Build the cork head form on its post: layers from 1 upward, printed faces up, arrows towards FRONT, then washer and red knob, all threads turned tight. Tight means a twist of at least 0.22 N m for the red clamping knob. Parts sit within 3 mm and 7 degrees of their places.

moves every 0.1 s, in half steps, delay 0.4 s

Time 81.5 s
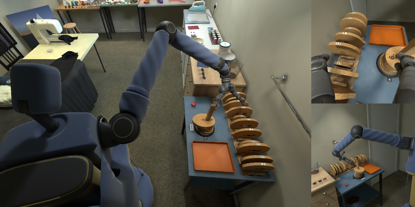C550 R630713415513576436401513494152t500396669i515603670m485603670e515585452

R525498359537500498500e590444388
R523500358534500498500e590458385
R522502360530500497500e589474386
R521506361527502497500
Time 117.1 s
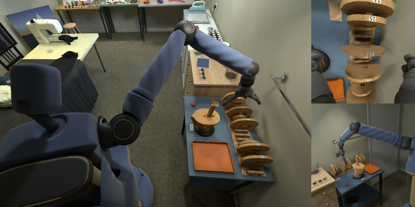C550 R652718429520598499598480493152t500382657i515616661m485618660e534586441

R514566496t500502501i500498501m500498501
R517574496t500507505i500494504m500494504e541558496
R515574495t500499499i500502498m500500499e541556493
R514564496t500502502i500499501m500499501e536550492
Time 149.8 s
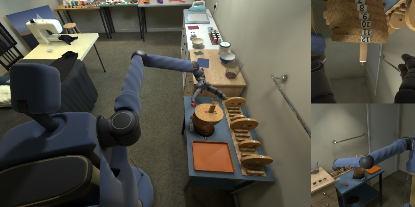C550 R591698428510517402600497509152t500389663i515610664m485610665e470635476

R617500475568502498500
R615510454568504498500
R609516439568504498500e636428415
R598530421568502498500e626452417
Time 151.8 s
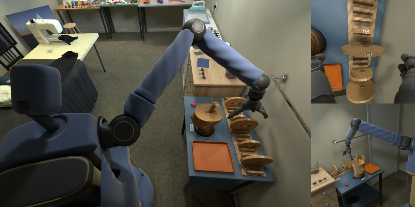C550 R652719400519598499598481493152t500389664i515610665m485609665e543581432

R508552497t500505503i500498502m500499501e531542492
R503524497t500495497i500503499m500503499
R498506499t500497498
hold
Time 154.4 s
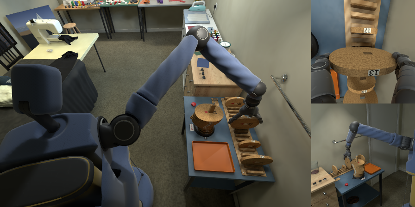C550 R652726400519598499598481493152t500402673i515593676m485601673e543582433

R472378507453500499500i500493503m500474510e403520572
R483392507439498497500e408566590
R485406511432498496500e416600596
R475424510432498499500e422610589
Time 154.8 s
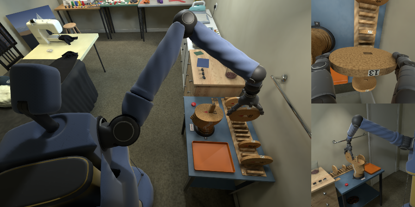C550 R641699400521598494598479495152t500402673i515593676m485601673e523570439

R457444513435498501500e424612577
R441460515436500503500m500472510e424624572
R423476521438502504500
R411488523438502507500
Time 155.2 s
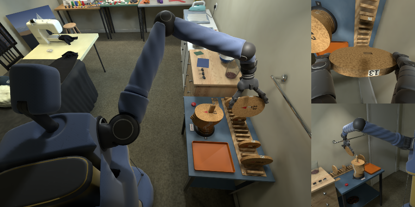C550 R637678402523586455597476505152t500402673i515593676m485601673e503585457

R397502524440504508500
R388512524440508508500i500494502
R381518526441508507500e405660523
R383520525444508507500e407654509
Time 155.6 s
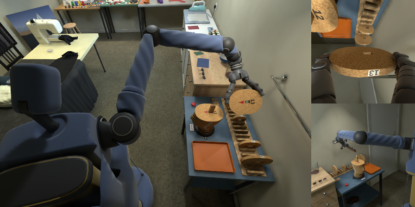C550 R623671405522560423597483515152t500402673i515593676m485601673e483611471

R391518521449510506500
R417516515459508504500i500495502m500471510
R447508509472506502500
R475504502
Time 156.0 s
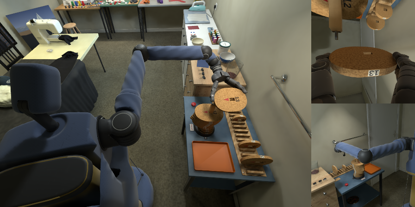C550 R600673410518525405598494517152t500402673i515593676m485601673e461644476

hold
Rm500470511
hold
R498508499497502500500
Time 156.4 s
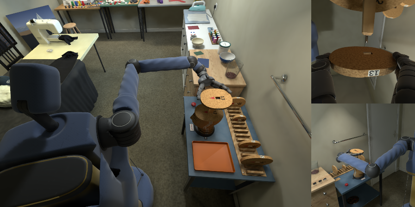C550 R585675413513501401599500513152t500402673i515593676m485601673e451662474

R500536503493504502500
R502556504492504503500
R502558501
R498544499i500496502m500469511
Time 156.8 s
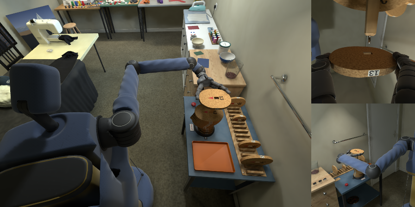C550 R585675413513500401599500513152t500402673i515593676m485601673e452662475

R495526496
R495514496501500498500
R498510496
R500508497i500497501
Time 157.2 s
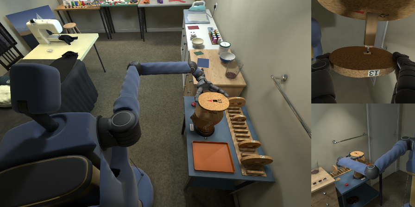C550 R585686414511496401599502511152t500402673i515593676m485601673e455664474

hold
hold
hold
R498500499
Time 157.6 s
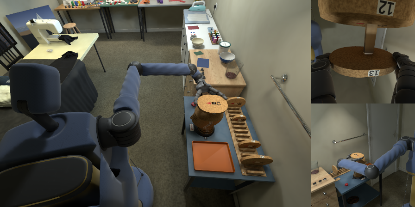C550 R585690413511496401599501511152t500402673i515593676m485601673e455664474

R498508499i500498501m500468511
R498520499
R500532497
R500546497
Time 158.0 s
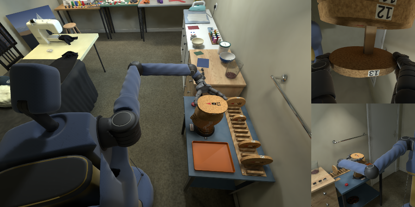C550 R585691414511496401599501511152t500402673i515593676m485601673e456664474

R498550499
R497546497
R497534497
R497518497
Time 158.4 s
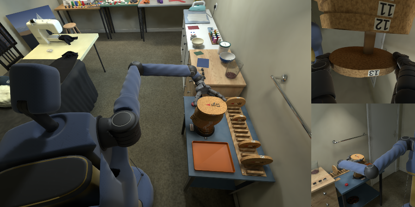C550 R585697414511496401599501511152t500402673i515593676m485601673e457665474

hold
Ri500499501m500467511
hold
Rt500516506i500499500m500476509
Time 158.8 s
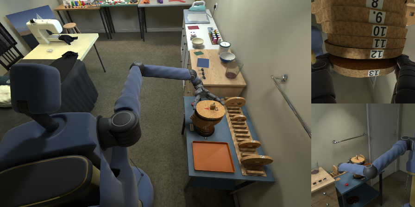C550 R585706414511496401599501511152t500402673i515593676m485601673e459665474

R498498499t500505502m500492504
R499498502t500499500i500501500m500501500
Rt500498499i500503500m500502499
R497496503t500497498i500504499m500503498
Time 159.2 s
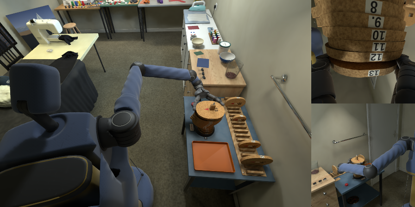C550 R585706414511496401599500511152t500402673i515593676m485601673e459665474

R497496503t500496497i500505498m500503497
R498498506t500489492i500516488m500509492
R498498506t500492494i500517487m500505495
R498494509i500516487m500503497
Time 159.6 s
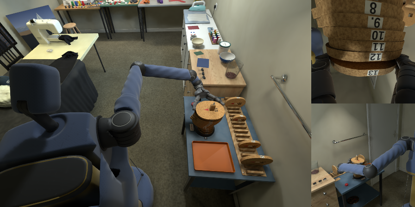C550 R585706414511496401599500511152t500400672i515596676m485603672e460664474

R497478516502500501500i500504497m500499500
R499460526506500500500i500497502
R511440539515500498500i500496503
R534430543525500498500
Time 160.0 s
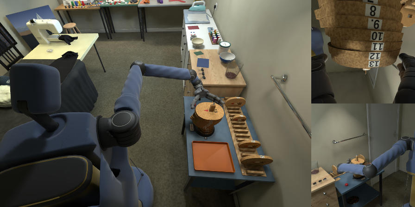C550 R584706416511496401599501511152t500391665i515611664m485609666e460663475

R574440531537498498500e575364499
R611458513548496497500i500499501e607358487
R632472496555496495500e627358473
R636478481559496493500e633370460
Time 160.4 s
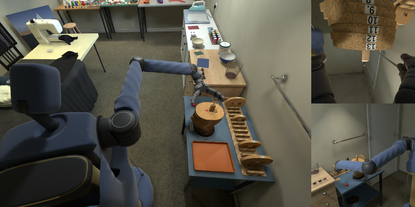C550 R587696424511506401599499511152t500391665i515608666m485608667e463648476

R624486452562498493500e622374452
R608490422565498493500e608378443
R583498390563498494500e592388440
R561502370559500496500e588400436
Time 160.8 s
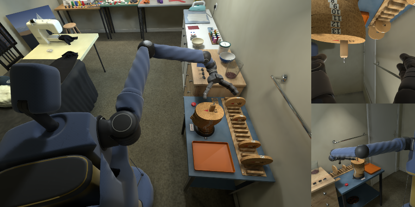C550 R613691426513541410599493511152t500391665i515608667m485608667e486619472

R540508360554500496500e586410432
R529514355551500497500e591420423
R522520357547500498500e597432417
R522526357542500497500e610444408
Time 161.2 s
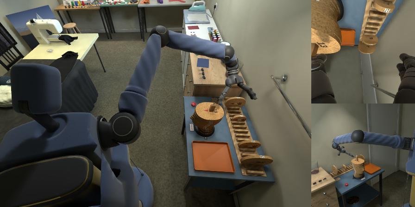C550 R632691407514575435599487505152t500391665i515608667m485608667e506594460

R522534360539500495500e614458403
R519544363537500495500e618476399
R515554367532500494500e618496399
R516558373528500493500e615510399
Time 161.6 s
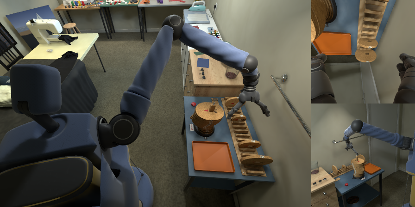C550 R639696378514592464599485500152t500391665i515608667m485608667e525578443

R512560383524500491500e607522402
R510558394519500493500e598532410
R507544419514500493500e576532428
R505528446510500495500e553524448
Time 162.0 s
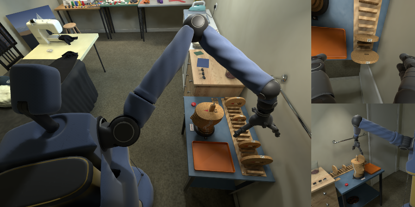C550 R643707351518598487598482496152t500391665i515608667m485608667e548575422

R500512473
hold
hold
R498496499
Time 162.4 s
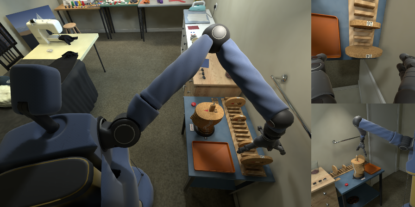C550 R646718335522598498597478494152t500391665i515608667m485608667e563579407

hold
hold
R500498497
hold
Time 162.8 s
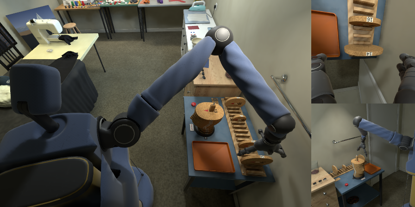C550 R646718333522598498597478494152t500391665i515608667m485608667e564579406

R500498500
R498498499
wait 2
R505528497501500498500t500504504i500495504m500495504
R512560495
R518586495t500505504i500495504
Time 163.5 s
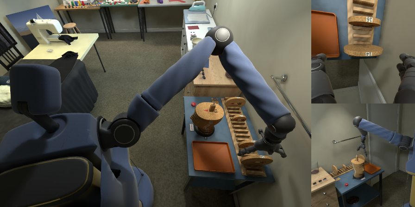C550 R646718334522598498597478494152t500391665i515608667m485608667e564580406

R521590497t500505503i500496502m500497502e542550470
R514574496t500502501i500499501
R508548497
R503520497
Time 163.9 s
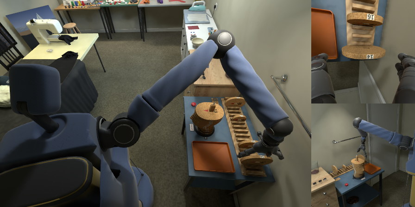C550 R649729333522598499597478494152t500394669i515603670m485604670e569586404

hold
hold
R498498499
Rt500505503i500494504m500496503
